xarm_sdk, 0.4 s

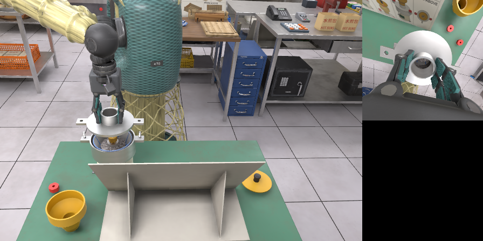R 670 -280 240, 0 0 -100, -27 -96 0, 51. Camera 1412 -339 728, -76 30 -57, 34 94 5
arm.set_servo_cartesian([670.3, -280.0, 240.4, 179.7, 0.2, -15.5])
arm.set_gripper_position(387)

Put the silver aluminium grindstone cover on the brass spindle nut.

arm.set_servo_cartesian([669.9, -279.2, 235.5, 179.7, 0.2, -15.5])
arm.set_gripper_position(313)
